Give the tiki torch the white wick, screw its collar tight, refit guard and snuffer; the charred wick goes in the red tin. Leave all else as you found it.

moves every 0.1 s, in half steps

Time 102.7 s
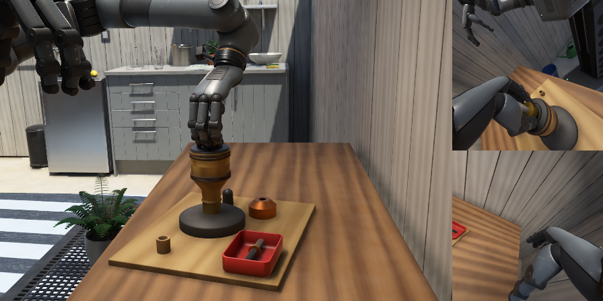C515 R450513377499600500588501453096t517487622i529606623m506607625r482607621e374489321 L491552478500600499553501585026t517474623i525431625m506432625r486436621e423492526

L501502496502610499500
L499502496502610499500
L499502496504610499500e547496444
L499502496504604499500
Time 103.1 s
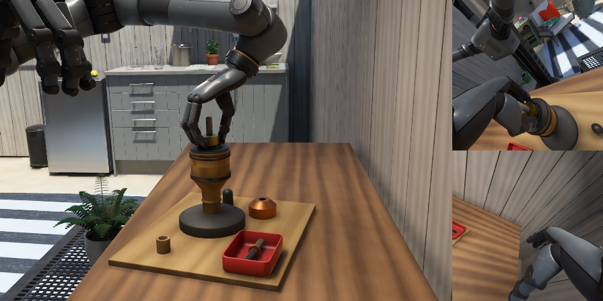C515 R450513376499600500588501453096t517487622i529606623m506607625r482607621e374489320 L491552477500600499598500519026t519474623i526431625m506432624r486436621e436490512

L497502497502568499500
hold
hold
Lt499471489i498519493m500507497
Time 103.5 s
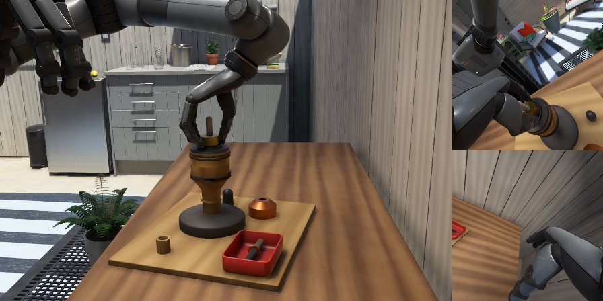C515 R450513376499600500588501453096t517487622i529606623m506607625r482607621e374489320 L491552477500600500600500500026t521474623i526431625m506433624r486436621e438490509

Lt499488497i499507498m500503499
L498500499500500500500t500501500i500499500m500499500
Lt500501500i500499500r500498500
L500500500500500500500t499501500i500498500m500498500r500497500
L500496500t499501500i500498500m500497500r500497500
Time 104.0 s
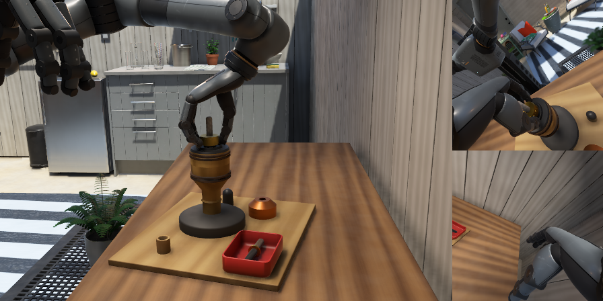C515 R450513376499600500588501453096t517487622i529606623m506607625r482607621e374489320 L491552477500600500600500501031t521477624i526429625m506431624r486434621e438490509

L500474500t499504500i500495500m500494500r499494500
L500450500501504498500t497510500i501492500m500489500r499488500e493478496
L498434499t497514500i501488500m500486501r499487500e491452482
L499430496500498500500t497515500i501486500m500484501r499485500e491438467
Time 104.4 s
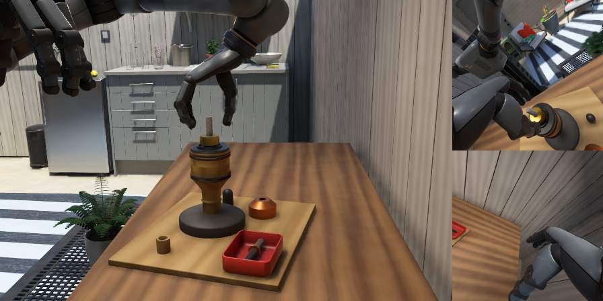C515 R450513377499600500588501453096t517487622i529606623m506607625r482607621e374489320 L491540477501600500600499499055t519489624i527418625m506418625r485421621e437485508

L511450489501488502500t498516500i502484500m500483500r498483500e501456460
L529484476501476502500t499516500i502484500m500483500r498482499e517486458
L550520457500460500500t499512500i501490500r499486499
L567542442500448500500i500495499r499492500
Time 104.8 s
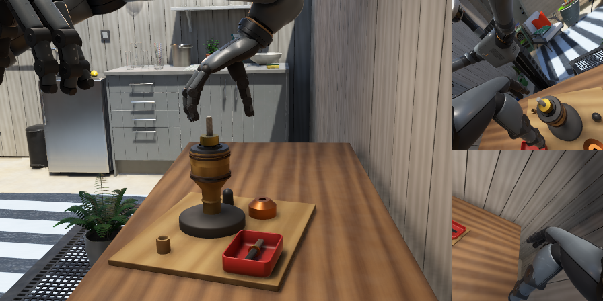C515 R450513377499600500588501453096t517487622i529606623m506607625r482607621e374489320 L498539470500600500597500523091t517507624i528399625m506399625r483401621e440481498

L572556437500442500500e549554437
L571566443500440500500e544572448
L559570467499444498500e534568472
L547570497499450498500e518560497
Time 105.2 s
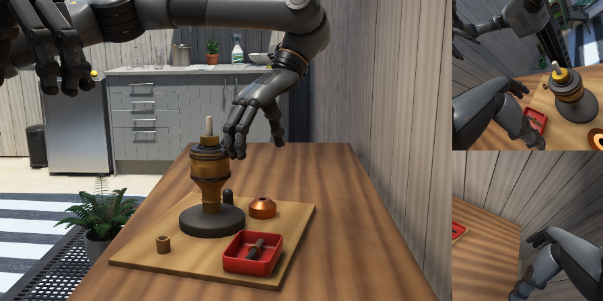C515 R450513376499600500588501453096t517487622i529606623m506607625r482607621e374489320 L513553460500600501579500561093t517508623i529399625m506398625r483399621e450494486

L533574530499450498500e505554534
L524580558499444498500e493550566
L512580582499436498500e472536595
L502578597499432498500
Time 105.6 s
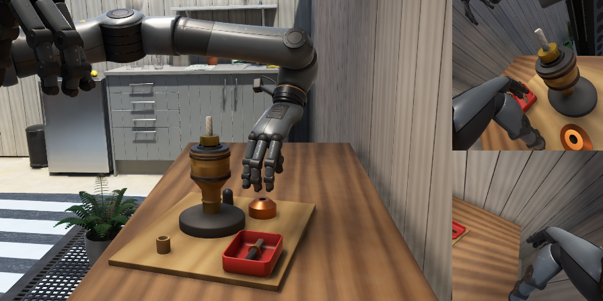C515 R450513376499600500588501453096t517487622i529606623m506607625r482607621e374489320 L517568471499600501551500586093t517508623i529398625m506398625r483399621e448505498

L498570598499436498500
L495558586499444498500
L496536555499464498500
L498514523499486498500
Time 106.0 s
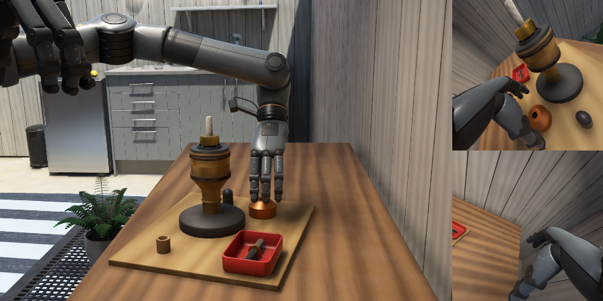C515 R450513377499600500588501453096t517487622i529606623m506607625r482607621e374489320 L516581489500600500512500599093t517508623i529398625m506398625r483399621e441506512

hold
L500500500500500500500
L500500500
hold
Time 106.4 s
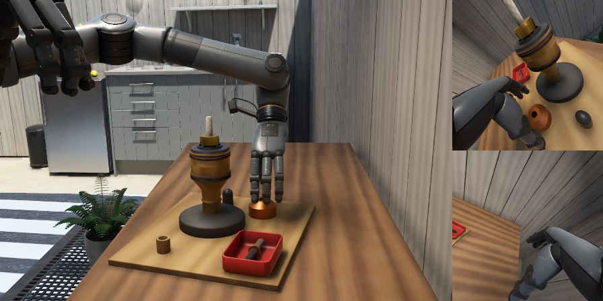C515 R450513376499600500588501453096t517487622i529606623m506607625r482607621e374489320 L517581489500600500512500599093t517508623i529398625m506398625r483399621e440506513

L500504500t500495500i500503500m500501499r500502500
L499522498t500490500i499509500m500507499r501507500
L499542498t500487500i499512500m500511500r501511500e503524497
L499550498t500488500i499512500m500512500r501511500e504534499
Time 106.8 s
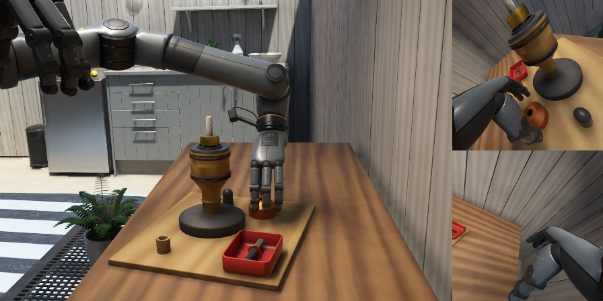C515 R450513376499600500588501453096t517487622i529606623m506607625r482607621e374489320 L516588489500600500512500599071t517496623i528410625m506407625r483408621e441509512

L501544502t500486500i499512500m500512500r501511500
L500524500t500486500i499512500m500512500r501511500
Lt500494500i499511500m500512500r501511500
L498500499t500499500i500501500m500499500r500505500
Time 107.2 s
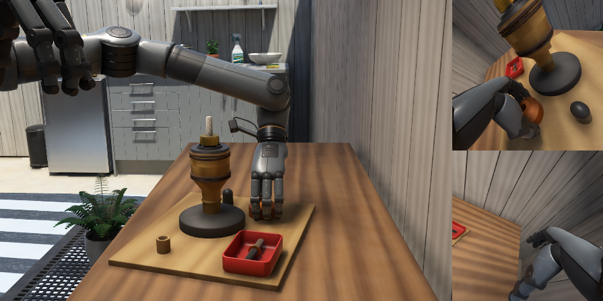C515 R450513376499600500588501453096t517487622i529606623m506607625r482607621e374489320 L517592489500600500512500599052t516489624i527420625m506420625r485421621e442513511

Lt501492500i500503500m500497500
Lt502484498i500505499m500498499
L501500502t502483498i499508499m500503499
Lt501484498i499511499m500505499r500501500
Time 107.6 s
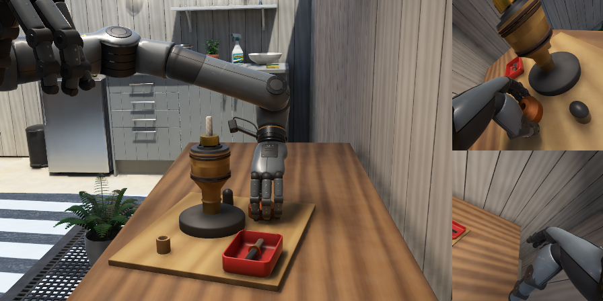C515 R450513376499600500588501453096t517487622i529606623m506607625r482607621e374489320 L516592489500600500512500599051t517485623i527417625m506417624r485421621e442513512

Li499513499m500506500r500503500
L499496498
L500474500500494500500t502485498
L500446500500488500500
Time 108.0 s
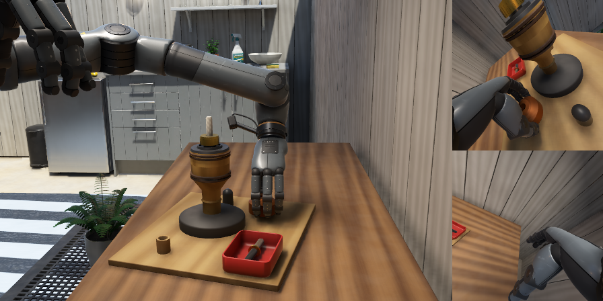C515 R450513376499600500588501453096t517487622i529606623m506607625r482607621e374489320 L517590489500600500510500599051t516485624i527418625m506418625r485424621e441512513

L498420499500476500500
L496400499500464500500
L493388498500458500500
L491386496500456500500
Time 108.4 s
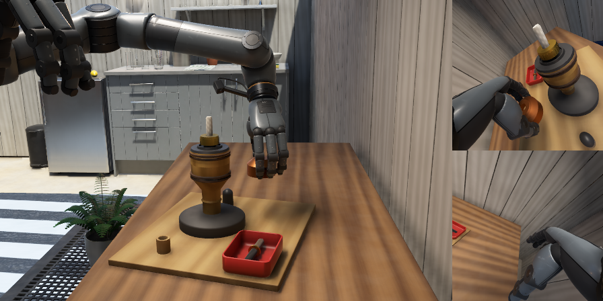C515 R450513376499600500588501453096t517487622i529606623m506607625r482607621e374489320 L516567488500600500481500598051t516485624i527418625m506418625r485424621e431501522

L488384493500456500500
L483386492500456500500
L474390489500456500500
L465400485500458500500
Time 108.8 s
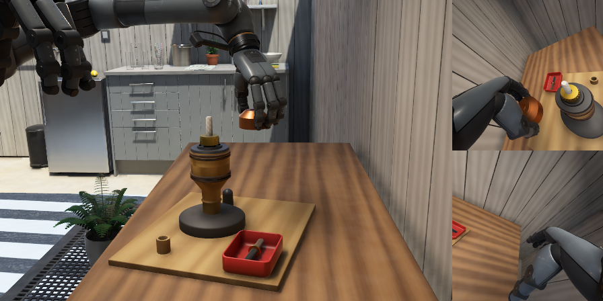C515 R450513376499600500588501453096t517487622i529606623m506607625r482607621e374489320 L512545487500600501453500588051t516485624i527418625m506418625r485424621e417493530

L457422481498464501500
L452450478498470501500
L446478476500472500500e446498521
L439498473501472502500
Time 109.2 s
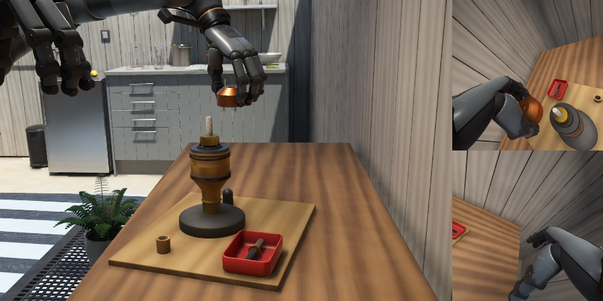C515 R450513376499600500588501453096t517487622i529606623m506607625r482607621e374489320 L500533481501600500431500572051t516485624i527418625m506418625r485424621e404491535

L436506470499472502500
L439510473498474501500t503484498m500504499
L460508482498484501500
L484504494501494502500
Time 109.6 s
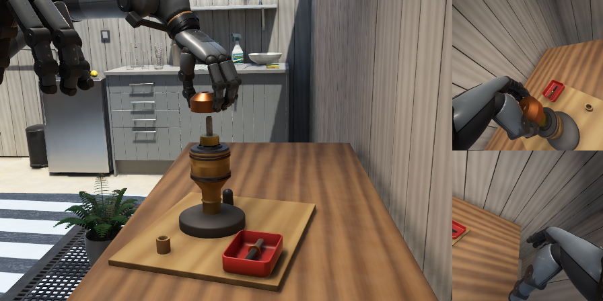C515 R450513376499600500588501453096t517487622i529606623m506607625r482607621e374489320 L489535477501600500420501560051t517485624i527418625m506418625r485424621e393490538

hold
hold
hold
hold
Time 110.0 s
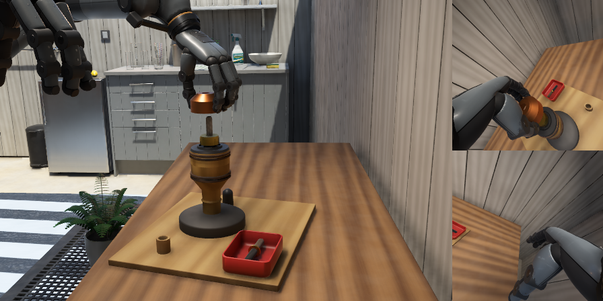C515 R450513376499600500588501453096t517487622i529606623m506607625r482607621e374489320 L489535477500600500420500560051t517485624i527418625m506418625r485424621e393490538

hold
hold
L505506503
L507516504
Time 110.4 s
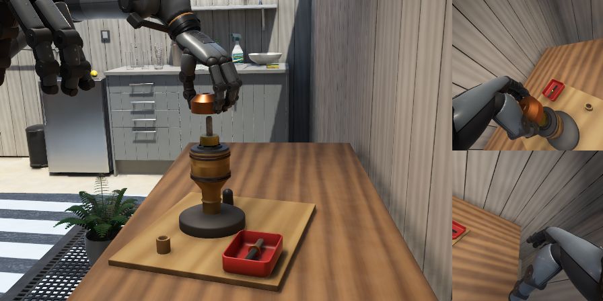C515 R450513376499600500588501453096t517487622i529606623m506607625r482607621e374489320 L490536477500600500420500560051t517485624i527418625m506418625r485424621e394490537

L503528503
L501538502
L500550500
L500556500
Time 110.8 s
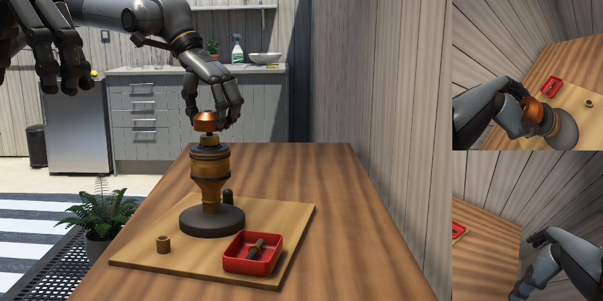C515 R450513376499600500588501453096t517487622i529606623m506607625r482607621e374489320 L490544478500600500420500560051t517485624i527418625m506418625r485424621e394490537

L498552499
L498544501
L500524500
L498508499
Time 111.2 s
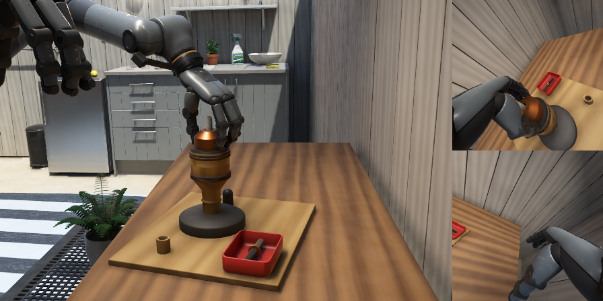C515 R450513376499600500588501453096t517487622i529606623m506607625r482607621e374489320 L490553478500600500420500560051t517485624i527418625m506418624r485424621e395489537

hold
hold
L500502500500498500500t502488499i499509500m500503500
Lt501496500i500503500m500501500
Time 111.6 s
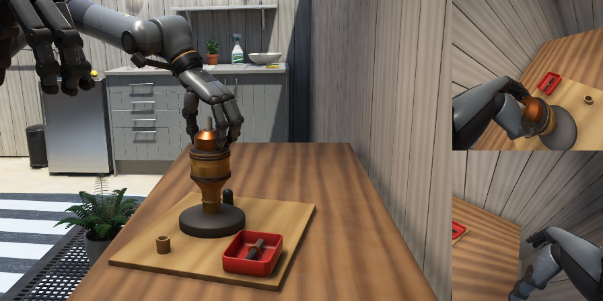C515 R450513376499600500588501453096t517487622i529606623m506607625r482607621e374489320 L490553478501600500420500560051t516486624i527418625m506418625r485424621e395489537

L500502500500498500500t500501500i500499500m500499500r500499500
L500502500t500501500i500499500m500499500r500498500
L500502500500498500500t500501500i500498500m500498500r500497500
L500498500t500502500i500498500m500497500r500497500
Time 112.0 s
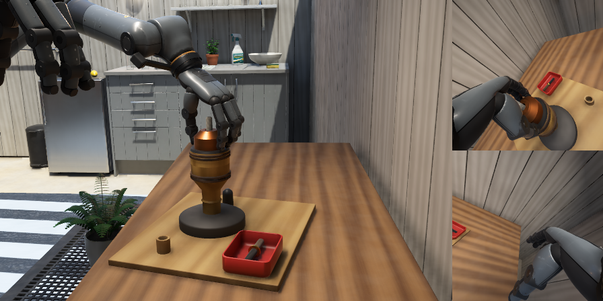C515 R450513376499600500588501453096t517487622i529606623m506607625r482607621e374489320 L490553478501600500419501559054t516488624i527416625m506417624r485422621e395489537

L500478500501500502500t500507500i501495500m500493500r499493500
L500456500500504500500r499491500
L500436500500504500500i500499500m500498500
L500428500t501501500m500501500
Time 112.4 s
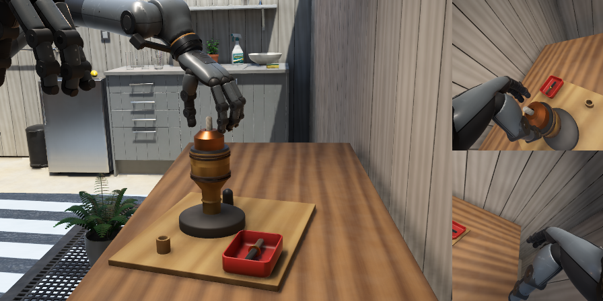C515 R450513376499600500588501453096t517487622i529606623m506607625r482607621e374489320 L490544478500600500420500560066t516494624i527412625m506411624r484414621e394489537

L502442506500498500500e499506502
L504466515500494500500e497508503
L512498534500490500500
L517524553500488500500
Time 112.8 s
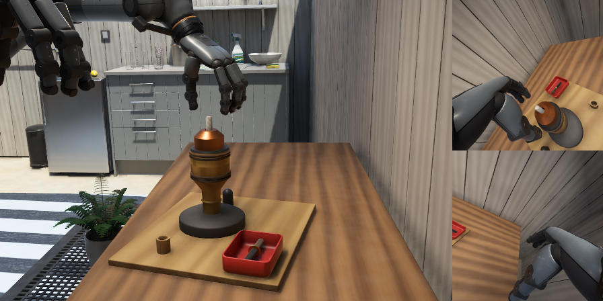C515 R450513376499600500588501453096t517487622i529606623m506607625r482607621e374489320 L492538483501600500417501556065t517494624i527413625m506412624r484413621e393490538

L521548567500484500500
L525564574500480500500
L522580566500478500500
L517594555500478500500
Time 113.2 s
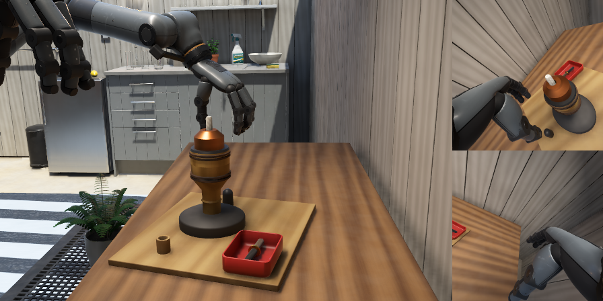C515 R450513376499600500588501453096t517487622i529606623m506607625r482607621e374489320 L497553498500600500409500542065t517494624i527413625m506412624r484413621e391489537

L511604540500478500500
L507608527500478500500
L504604515500480500500
L502590506499482498500
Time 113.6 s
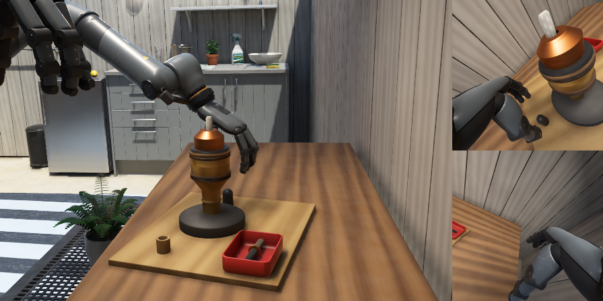C515 R450513376499600500588501453096t517487622i529606623m506607625r482607621e374489320 L498576504500600500404500527065t517494624i527413625m506412624r484413621e397489536

L499556498499488498500
L499524496
hold
hold
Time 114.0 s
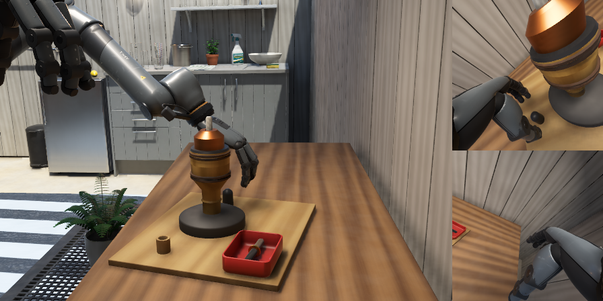C515 R450513376499600500588501453096t517487622i529606623m506607625r482607621e374489320 L498581504500600500403500524065t517494624i527413625m506412624r484413621e400490536

hold
hold
L501524504t500495500i500504500m500506500r500505500
L502548506t500489500i499510500m500511500r501511500
L501554504501500502500t500489500i499511500m500512500r501512500
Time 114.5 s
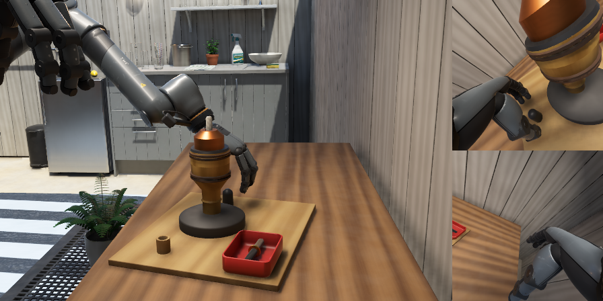C515 R450513376499600500588501453096t517487622i529606623m506607625r482607621e374489320 L499586504501600500403500524055t517489624i527417625m506418624r484418621e403491536

L501546502t500490500i499511500m500512500r501512500
L500526500t500490500i499512500m500512500r501513500
Lt500491500i499513500m500512500r501513499
Lt500490500i499507500m500505500r501506499
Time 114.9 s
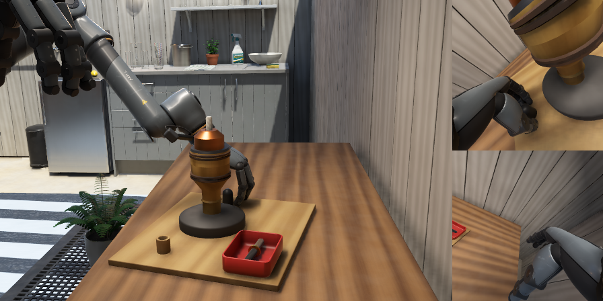C515 R450513376499600500588501453096t517487622i529606623m506607625r482607621e374489320 L499592505500600500403500524027t517476624i525433625m506434625r486434621e406493535

Lt500494500i499506500m500505500r500504500
Lt500496500
L500500500t500499499i500503499m500501500r500504500
Lt501494498i500504498m500500499r500505500
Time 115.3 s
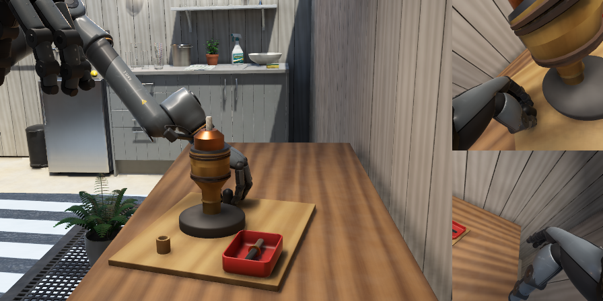C515 R450513376499600500588501453096t517487622i529606623m506607625r482607621e374489320 L499592505500600500403500524019t517472624i525437626m506438625r486438621e406493535

Lt501492498i500505498
L500496500t501491498i500506498m500502499
L500474500r500501500
L500448500r500501500e472488506
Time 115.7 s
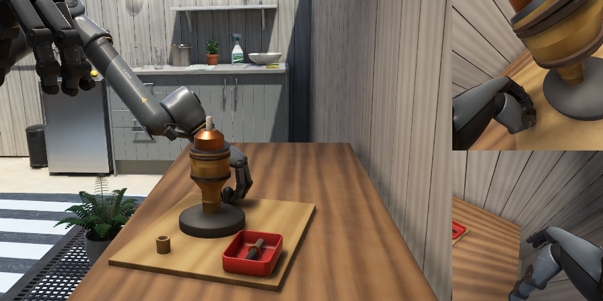C515 R450513376499600500588501453096t517487622i529606623m506607625r482607621e374489320 L499590505500600500403500524017t517471623i525437625m506437624r486443621e405492535

L500422500
L499402496t501491498
L496392495i499506499
L498386492
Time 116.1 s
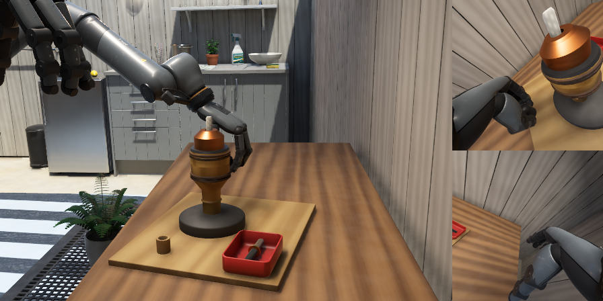C515 R450513376499600500588501453096t517487622i529606623m506607625r482607621e374489320 L499570504500600500403500524017t516470623i525437625m506437624r487443621e396488536

L499386488t502490497i499507498
L497386482m500503499e474502505
L493390475e483506505
L491398467502500499500t502491498e492502502
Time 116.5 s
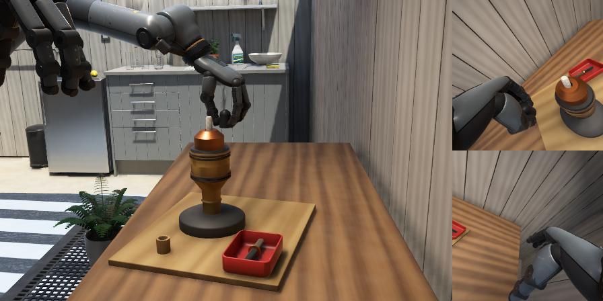C515 R450513376499600500588501453096t517487622i529606623m506607625r482607621e374489320 L497545500500600499403500524016t516470623i525437625m506437624r487443621e390488537

L489422460e502502501
L489448453
L486476444
L482496436
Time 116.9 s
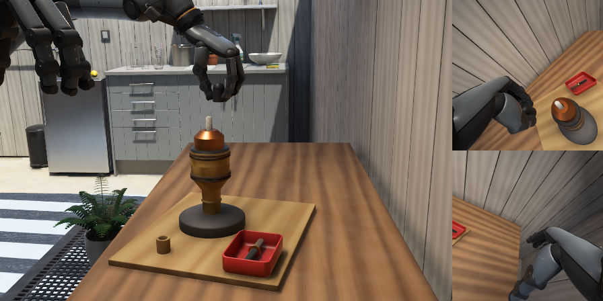C515 R450513376499600500588501453096t517487622i529606623m506607625r482607621e374489320 L495532490500600500403500524016t517470623i525437625m506438624r487443621e391488537

L482508434
L483512438
L489508460
L496502485
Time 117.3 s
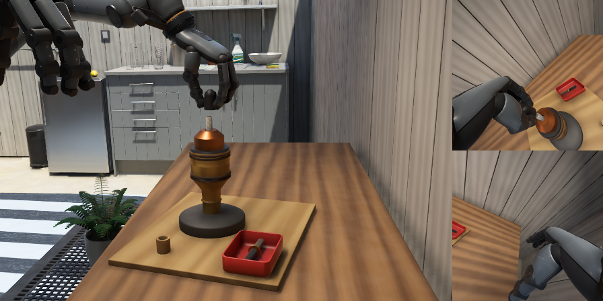C515 R450513376499600500588501453096t517487622i529606623m506607625r482607621e374489320 L492534477500600501403500524016t517470623i525437625m506438624r487443621e394488537

L497500497498500501500
L498500501
hold
hold
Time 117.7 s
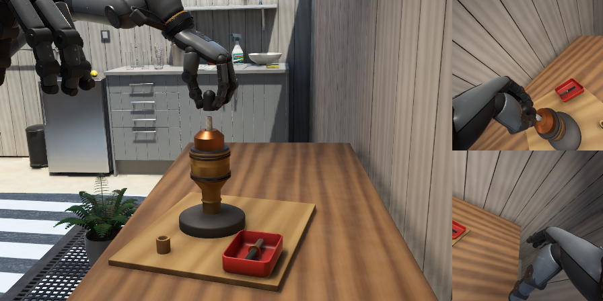C515 R450513376499600500588501453096t517487622i529606623m506607625r482607621e374489320 L491534477500600500403500524016t517470623i525437625m506438624r487443621e394488537

L496504499
L492512500
L494524500
L498532501
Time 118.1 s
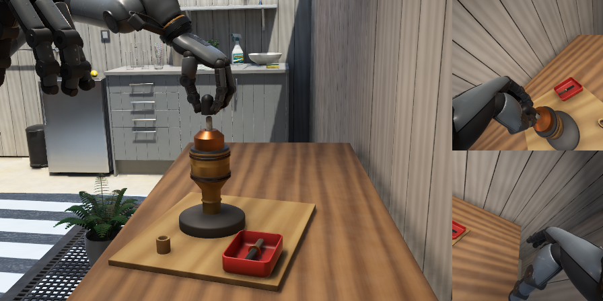C515 R450513376499600500588501453096t517487622i529606623m506607625r482607621e374489320 L490537477500600500403500524016t517470623i525437625m506438624r487443621e393487537

L500534500
L500532500
L498520499
L498506499
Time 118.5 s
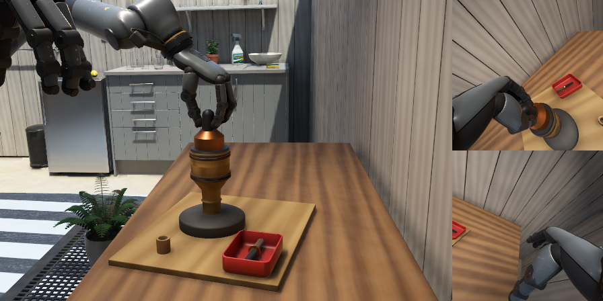C515 R450513376499600500588501453096t517487622i529606623m506607625r482607621e374489320 L490543477500600500403500524016t517470623i525437625m506438624r487443621e393487536

hold
hold
Lt502493498i500506498m500502499
L500500500500498500500t501498500i500502500m500501500
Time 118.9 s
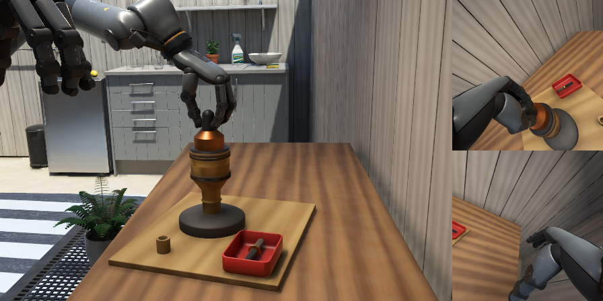C515 R450513376499600500588501453096t517487622i529606623m506607625r482607621e374489320 L490544477500600500403500524016t516470623i525437625m506437624r487443621e393487536

Lt500501500i500499500m500499500r500499500
L498500499500498500500t500501500i500499500r500498500
L499500498500498500500t500502500i500498500m500498500r500497500
L500496500t500502500i500498500m500497500r500497500
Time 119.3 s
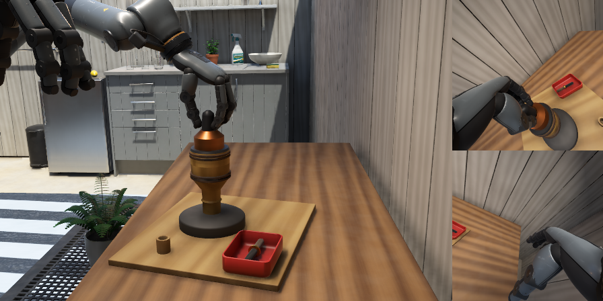C515 R450513376499600500588501453096t517487622i529606623m506607625r482607621e374489320 L490544477500600500402500522020t516472623i525436625m506436624r486441621e393487536

L500478500500502500500t500505500i501493500m500494500r499493500
L500458500500504500500t500510500i501489500m500489500r499488500
L499450502t500515500i501485500m500485500r498483500
L500452508t500517500i502484500m500483500r498480500
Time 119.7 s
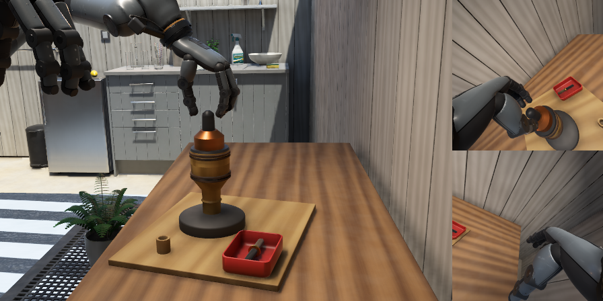C515 R450513376499600500588501453096t517487622i529606623m506607625r482607621e374489320 L490538477500600500403500524036t516480624i526427625m506427625r486432621e393487536

L501460527502500499500t500518500i502483500m500483500r499484501e489508505
L499470548t500518500i502483500m500483500r498482500
L498476577m500488500r499485499
L497480601
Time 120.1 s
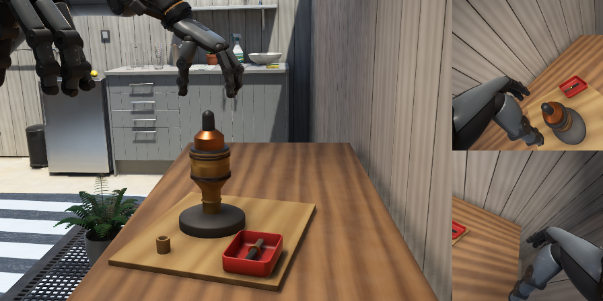C515 R450513376499600500588501453096t517487622i529606623m506607625r482607621e374489320 L490529487500600500403500524085t516504624i528403625m506403625r483406622e387488538

L497484609
L498488606r500498500
L499492587
L499496565
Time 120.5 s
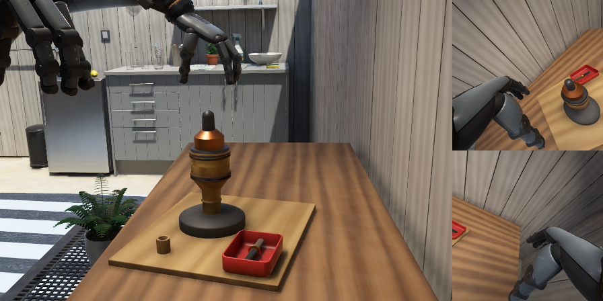C515 R450513377499600500588501453096t517487622i529606623m506607625r482607621e374489320 L489526510500600500403500524088t516506624i528402625m506401625r483401621e379489538

L499498535
hold
hold
hold
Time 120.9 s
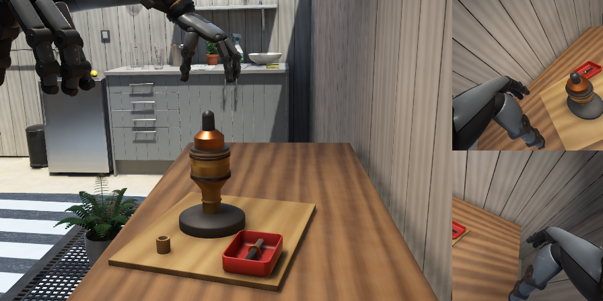C515 R450513376499600500588501453096t517487622i529606623m506607625r482607621e374489320 L489526515500600500403500524088t516506624i528402625m506401625r483400621e378489538

hold
hold
hold
hold
